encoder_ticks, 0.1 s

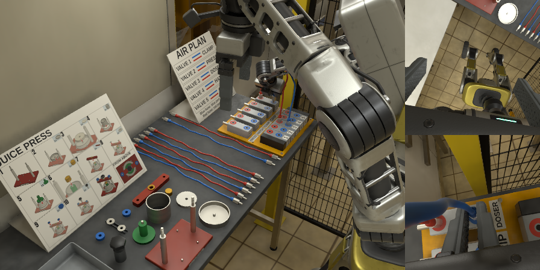R joints 97 67 -124 75 -117 80 -59, 416 -616 91, -12 -61 -78, -97 23 -2, 12. L joints 162 23 -127 68 149 -115 36, 361 182 563, 0 0 -100, 0 -100 0, 110. Torso joints 467. Base. Camera 183 828 952, 28 -75 -60, -93 -36 0
3153,2816,638,2906,715,2953,1371,12,3888,2305,599,2816,3739,737,2458,110,467,0,0,2048

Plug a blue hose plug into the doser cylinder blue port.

3143,2812,638,2898,718,2943,1373,0,3886,2303,599,2814,3739,736,2458,110,467,0,0,2048
